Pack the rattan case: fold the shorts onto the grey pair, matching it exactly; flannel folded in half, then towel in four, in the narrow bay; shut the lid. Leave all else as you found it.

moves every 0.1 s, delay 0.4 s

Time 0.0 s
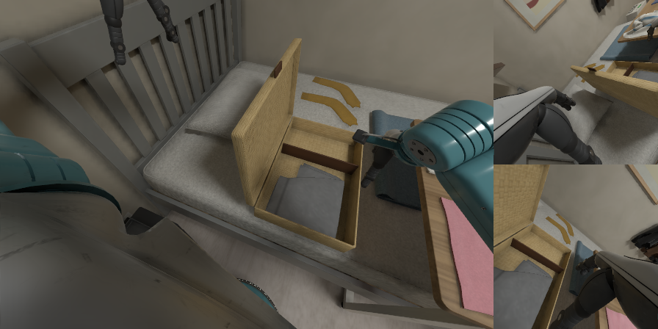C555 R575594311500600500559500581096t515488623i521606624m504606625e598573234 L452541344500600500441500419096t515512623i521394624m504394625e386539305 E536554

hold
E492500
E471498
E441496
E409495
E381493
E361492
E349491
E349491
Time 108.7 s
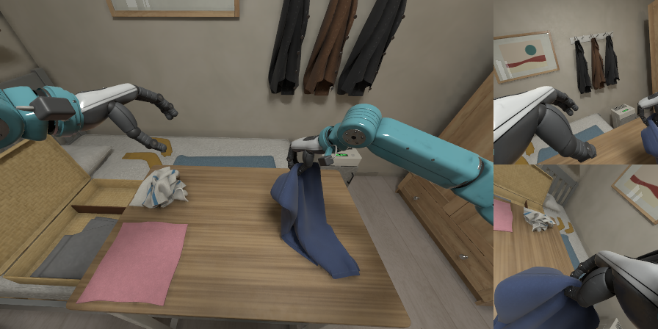C542 R538599349500600500443500582001t519540623i525558625m504555625e611564289 L457552329555579527498534406070t515496625i521410625m504411626e388575263 E490542

Re499515508 L500523500499500499500e499524505
Re499515508 L500523500e499524505
Re499514509 L500523500500500500500e498523504
Re498514509 L500523500e498523504
Re498514509 L500523500e498523504
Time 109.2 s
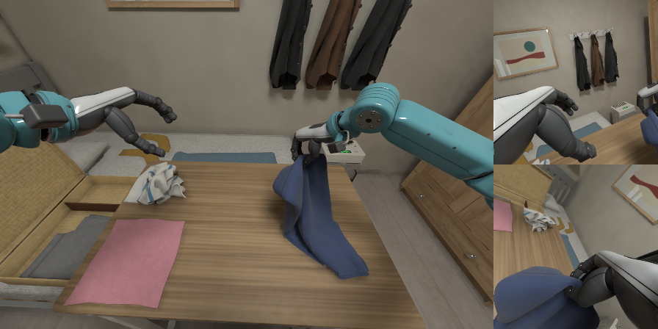C542 R539588346500600500443500582001t519540623i525558625m504555625e612560289 L458552325555579527498534406070t515496625i521410625m504411626e387576261 E490542

Re498514510 L500522500e498522505
Re497514510 L500521500e498522506
Re497514510 L500520500e498521507
Re497514511 L500518500e498520508
R500500500e497513511 L500516500e498518508
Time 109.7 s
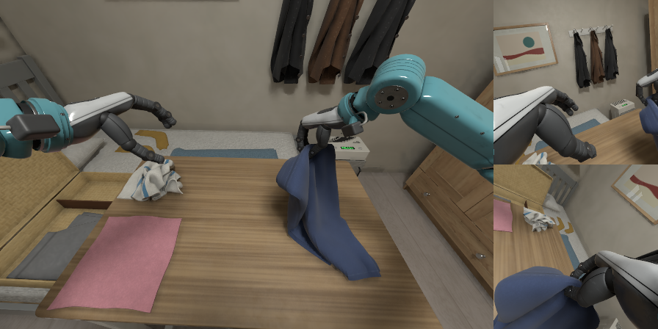C542 R539576342500600500443500582001t519540623i525558625m504555625e612556289 L459553321556579527498533406070t515496625i521410625m504411626e387577259 E490542

Re497511509 L500515500e498516507
R499500500e497509508 L500513499e498513504
Re497507506 L500511499e498511503
Re498506505 L500509499e499509502
Re499505504 L500508500e499507502
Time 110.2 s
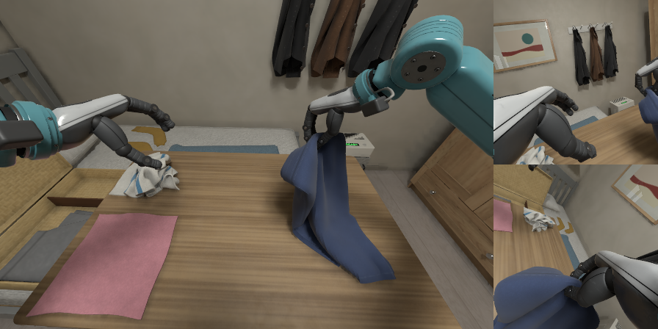C542 R540565337500600500443500582001t519540623i525558625m504554625e611552289 L460552316556579526498533406070t515496625i521410625m504411626e387576258 E490542

R500501500 L500505500e499505501
Le499502501
R500500500
hold
hold
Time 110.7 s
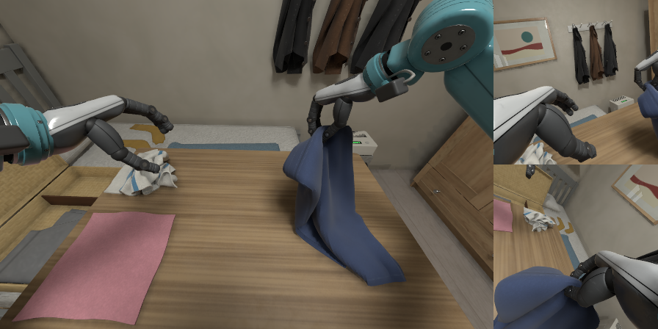C542 R541559334500600500443500582001t519540623i525558625m504554625e610550289 L460551313556579527498533406070t515496625i521410625m504411626e387575257 E490542

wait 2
R498503503
R496506506499500501500
R493510509498500502500
R490513512498500502500
R488516515499500502500
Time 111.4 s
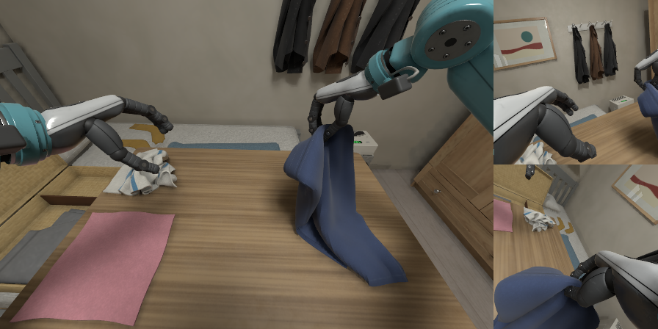C542 R541558334500600500443500582001t519540623i525558625m504554625e610549289 L460551313556579526498533406070t515496625i521410625m504411626e387575257 E490542

R487518517499500502500
R487519517498500503500
R487520517498500503500
R487520516498500503500
R487520516498500503500
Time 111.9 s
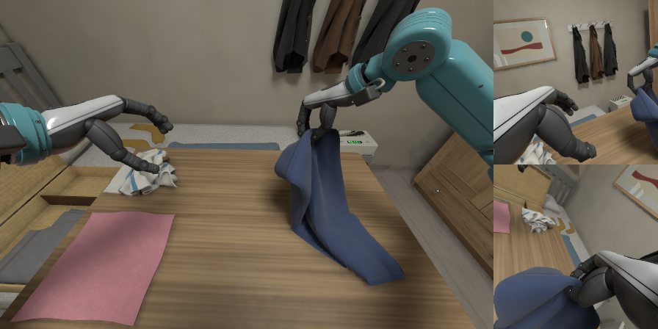C542 R536565340497600497443501582001t519540623i525558625m504554625e607552292 L460551313556579526498533406070t515496625i521410625m504411626e387575257 E490542

R487520516498500503500
R487520517498500502500
R487521516498501502500
R487521516498501502500
R488521516499501502500
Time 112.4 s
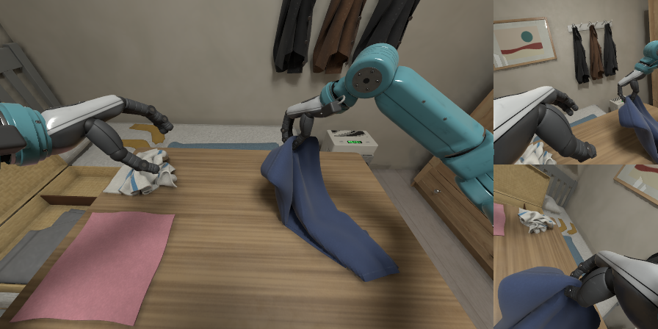C542 R529575348492599493443501582001t519540623i525558625m504554625e602558295 L460551313556579527498533406070t515496625i521410625m504411626e387575257 E490542

R488521516499501502500
R488521515499501502500
R487522515499501502500
R488522515499501501500
R489522515499501501500
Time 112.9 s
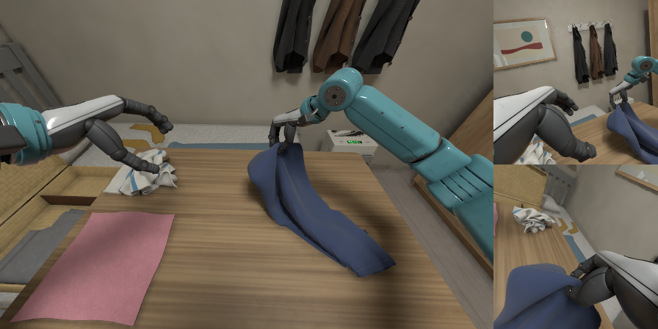C542 R522586357489599490444502583001t519540623i525558625m504554625e595563298 L460551313556579526498533406070t515496625i521410625m504411626e387575257 E490542

R489522515499501502500
R488523515499501502500
R488522515500501500500
R488522514502502498500
R488522514503502496500
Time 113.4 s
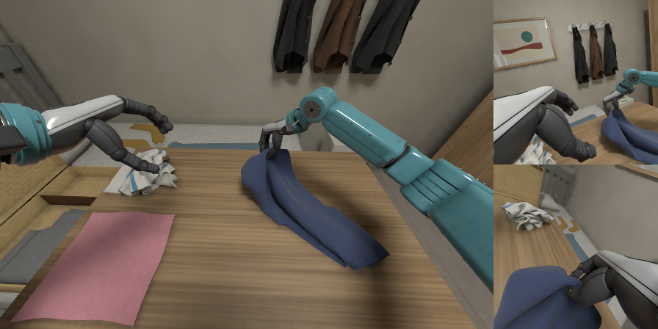C542 R516598364486598487445503584001t519540623i525558625m504554625e586567301 L460551313556579526498533406070t515496625i521410625m504411626e387575257 E490542

R489523514504502496500
R489522514505502496500
R490523513505502495500e482501503
R490520512505501494500
R491517511506500494500
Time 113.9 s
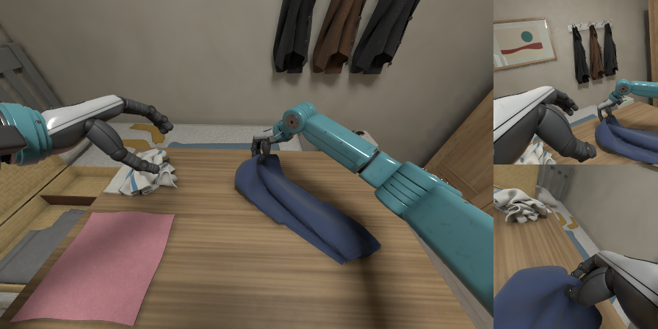C542 R510610372489599489447504585001t519540623i525558625m504554625e577571303 L460551313556579527498533406070t515496625i521410625m504411626e386575257 E490542

R494514508505500495500
R497511506504500497500
R498506503502500498500
Rm501488494
L500500500
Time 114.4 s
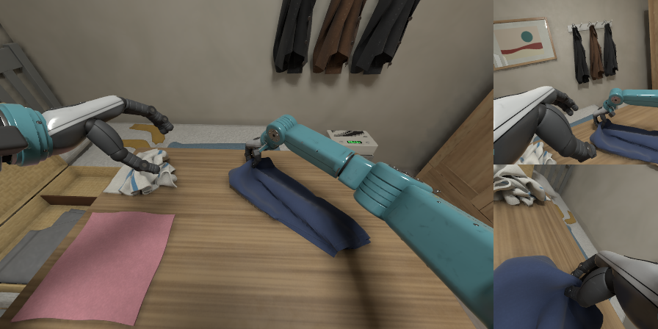C542 R505621379498600498449501586001t519540623i525558625m504555625e567572304 L460551313556579527498533406070t515496625i521410625m504411626e387575257 E490542

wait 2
E493508
E478526
E463545
E459549
E470535
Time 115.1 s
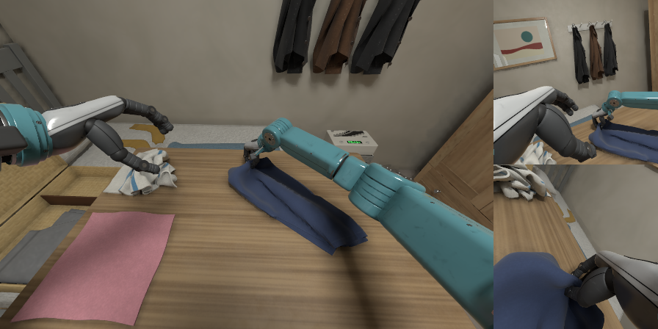C542 R504622380500600500449500586001t519540623i525558625m503555625e564572305 L460551313556579526498533406070t515496625i521410625m504411626e386575257 E490542

hold
hold
hold
hold
hold
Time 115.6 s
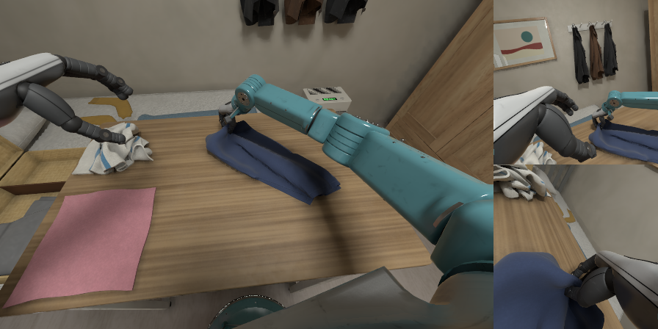C553 R481618381500600500436500577001t519540623i525558625m503555625e551568315 L447547308551579535512533407070t515496625i521410625m504411626e383571241 E481553

hold
R500500500
hold
hold
hold
R500500500
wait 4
Rt500524489i496485494m501495497
Rt497494501i498509501m501517502
Rt496464502i498531501m501537501
Rt497456501i499533501
Rt498458498i498531498m501522499
